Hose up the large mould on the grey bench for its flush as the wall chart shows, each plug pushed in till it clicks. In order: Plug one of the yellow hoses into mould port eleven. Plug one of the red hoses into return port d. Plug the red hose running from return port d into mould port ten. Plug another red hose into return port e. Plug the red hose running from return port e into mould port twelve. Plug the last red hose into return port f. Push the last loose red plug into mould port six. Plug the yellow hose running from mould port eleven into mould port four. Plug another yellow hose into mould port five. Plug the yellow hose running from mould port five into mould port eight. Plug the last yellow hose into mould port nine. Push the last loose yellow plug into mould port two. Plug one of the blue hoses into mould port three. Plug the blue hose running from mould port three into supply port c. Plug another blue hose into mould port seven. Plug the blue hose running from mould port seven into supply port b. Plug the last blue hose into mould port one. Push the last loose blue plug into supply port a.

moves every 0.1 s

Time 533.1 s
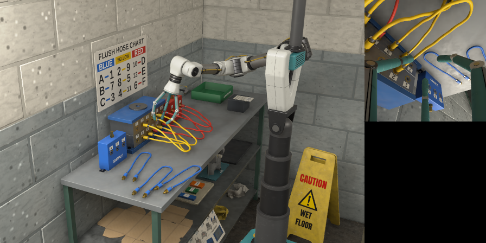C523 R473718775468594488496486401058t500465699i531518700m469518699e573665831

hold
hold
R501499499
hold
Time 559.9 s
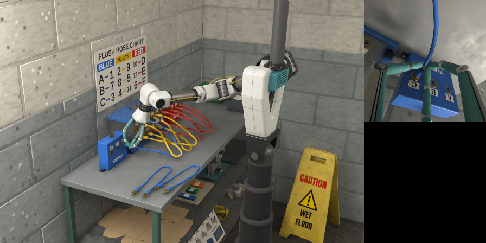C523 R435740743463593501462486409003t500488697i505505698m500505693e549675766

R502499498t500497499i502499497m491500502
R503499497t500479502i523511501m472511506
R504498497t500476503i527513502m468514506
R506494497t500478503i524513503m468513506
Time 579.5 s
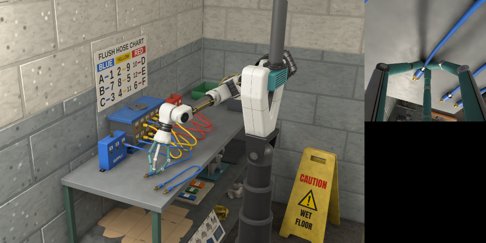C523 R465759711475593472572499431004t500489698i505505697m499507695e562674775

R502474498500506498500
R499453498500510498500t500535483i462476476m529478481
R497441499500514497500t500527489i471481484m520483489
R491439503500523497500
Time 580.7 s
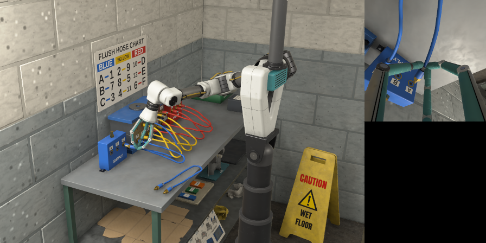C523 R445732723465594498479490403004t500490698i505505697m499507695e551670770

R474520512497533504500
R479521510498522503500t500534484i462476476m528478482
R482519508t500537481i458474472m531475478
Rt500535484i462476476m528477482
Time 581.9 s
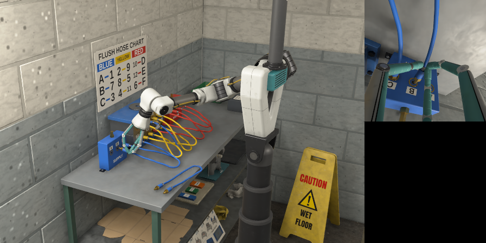C523 R436740730462592504456486411004t500490698i506505697m499507694e547676764

R495502505
R494502503m531475479
R495502501
R495502500
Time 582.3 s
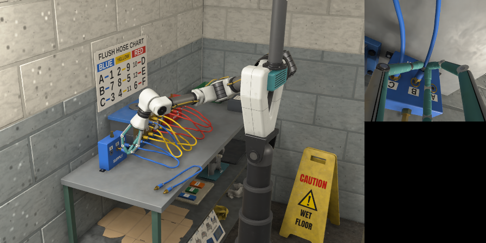C523 R434741731462592504456486411004t500490698i506505697m499507694e546675763

R495501500
R495500500500501499500
R494497500499502497500
R492494500498504495500
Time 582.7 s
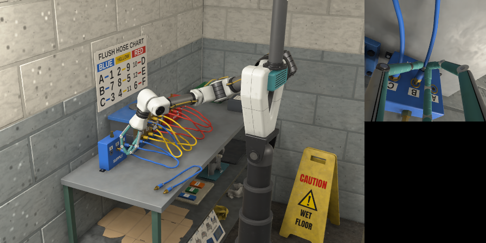C523 R433742731464593504455486412004t500490698i506505698m500507694e545675762

R490491501497505493500
R490489501496505492500
R491490501
hold
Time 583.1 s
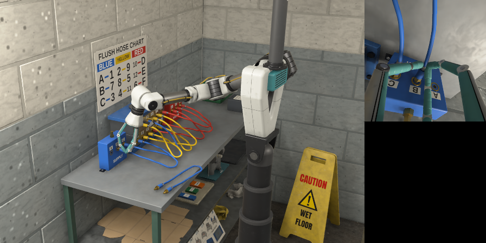C523 R432740731472596501450486415004t500489698i506505698m501507694e539672759

hold
R496496500500501500500
hold
hold
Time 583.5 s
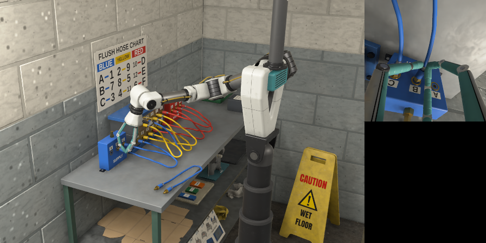C523 R431740731473596501449487415004t500489698i506505698m500507694e538672758

hold
R497496502
R496495502
R494494503
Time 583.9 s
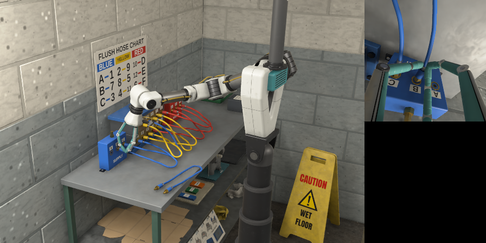C523 R431740731473596501449487415004t500489698i506505698m501507694e538672758

R492495504
R490495504
R488495505
R486495506
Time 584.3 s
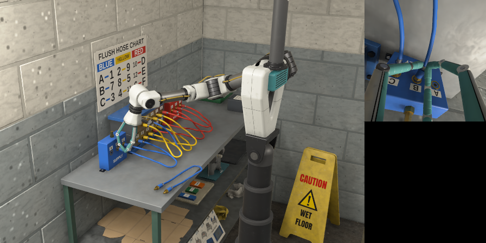C523 R431739731474596501449487415004t500489698i506505698m501506694e537671758

R485494507
hold
hold
hold
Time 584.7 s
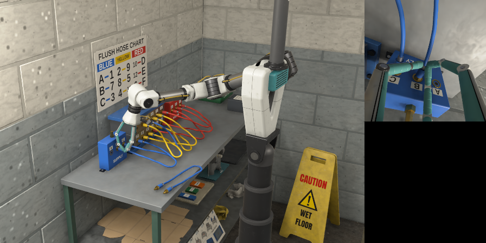C523 R430739732474597501449487415005t500489698i508504698m502506694e536670757

hold
R495497502t500533484i461478476m524480483
R499498499t500511494i484492491m503493496
R502498498t500485500i512508500m477507504
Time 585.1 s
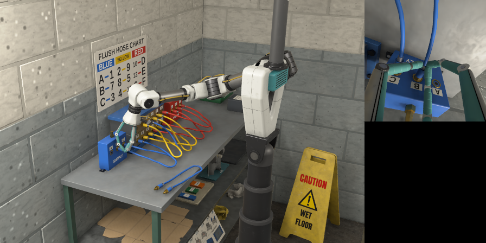C523 R430739732473596501449487415005t500488698i508504697m502506694e536671757

R504499497t500476501i522514502m468513506
R505498497t500474502i526516503m467513507
R507498496t500486501i516509502m478508503
R506489496t500498500i504502500m482506501e502494507
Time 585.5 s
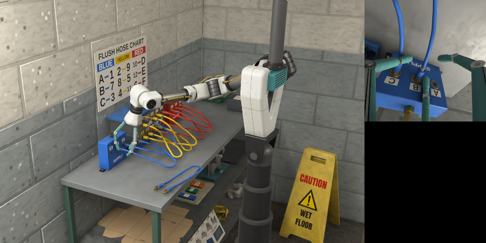C523 R431739731472596501449486415058t500462699i532519699m474517699e538672758

R507481495500498500500t500502500m484505501e502491509
R512475489501492500500
R520476481501483499500m489503500
R530484472502473498500m502499500
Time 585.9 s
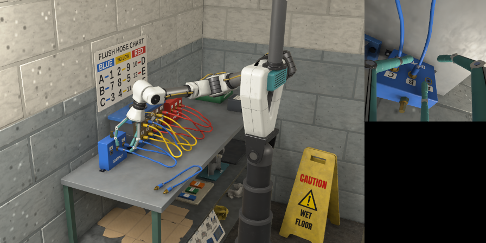C523 R435732727472596499459487410065t500464699i531518699m460521700e540669762

R537491464502466498500m508497499
R542498459502462499500m509497500
R544500456502460500500
R544501455501459501500
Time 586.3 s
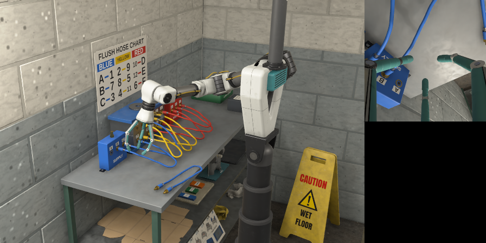C523 R448732714475596491499490400059t500464699i531518699m469518700e545669767

R545501455501459502500
R544502456501459503500
R544502455501459504500
R544503456500459505500
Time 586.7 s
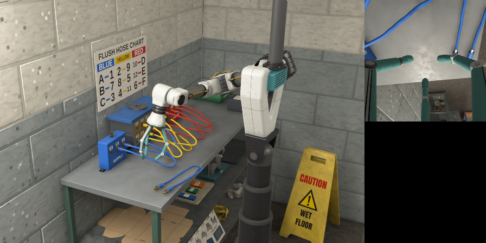C523 R462732699477596481543493410059t500464699i531518699m469518700e549669770

R543505456500459506500
R541512459499461506500
R536520464499464506500
R525527475499473505500
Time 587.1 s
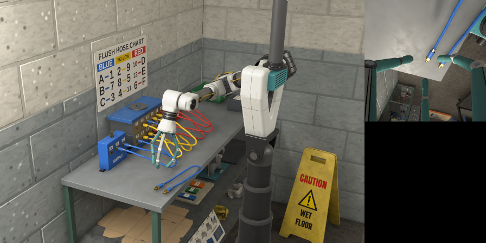C523 R475737686481594472577497436059t500464699i531518699m469518700e553671771

R514529486499483504500
R506522493500491502500
R502512497500496501500
hold
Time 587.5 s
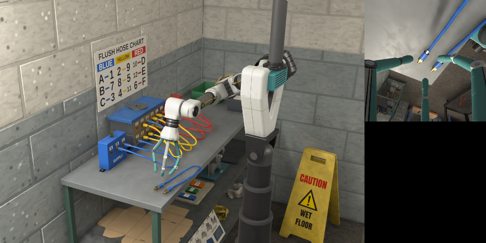C523 R477743684482593470584499445059t500464699i531518699m469518700e555674771

hold
hold
hold
R501505498500502500500t500504500i496498500m504497500
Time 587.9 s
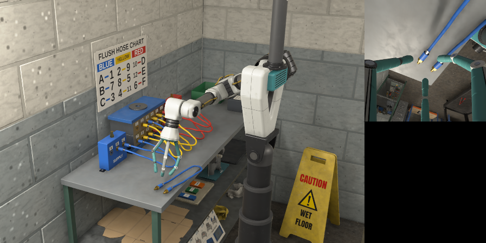C523 R477744684482593470584499445059t500464699i531518699m469518700e555674771

R501511497500504500500
R502519497500506500500t500504500i496498500m505497500
R501523497500507500500t500504500i496498500m505498500
R501526497t500504500i496498500m505498500
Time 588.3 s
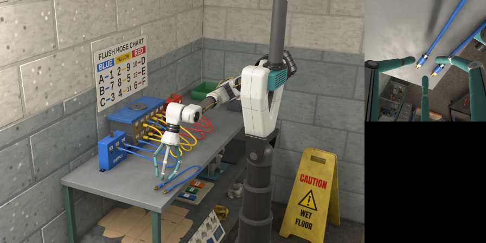C523 R477750684480593470580498440046t500470699i526515699m476514700e556677769

R500525498500504500500t500504500i496498500m505498500
R500522499t500504500i496498500m504497500
R500516499t500504500i496498500m504497500
R500511500t500504500i496498500m504497500
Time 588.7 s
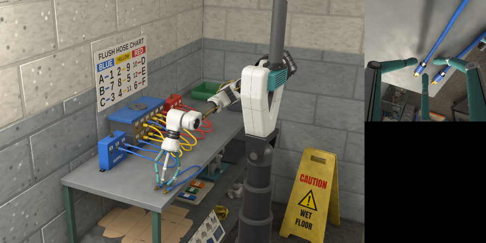C523 R477757684480593471579498438035t500475699i521512699m481511700e558681767

R500507499t500504500i496498500m505498500
R500506499t500504500i497498501m505498500
R499506499t500504500i498498501m504498500
Rt500504500i499498501m504497500
